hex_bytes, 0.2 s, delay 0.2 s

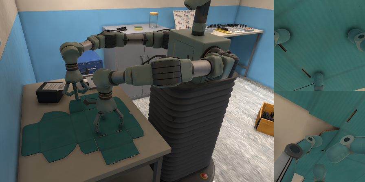R -302 538 861, 6 99 -12, 42 -14 -90, 12, tips 0 -3 148, 16 9 108, -16 9 109. L -123 586 700, 0 100 -1, -44 1 90, 100, tips 0 56 147, 49 -29 146, -51 -31 146. Base. Camera 602, 1 50 87, 100 -3 0

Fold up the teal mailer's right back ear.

7F76909047198027FBE888008008008008008008008008008027F38028008008004AC800800800800800800800800800800800800
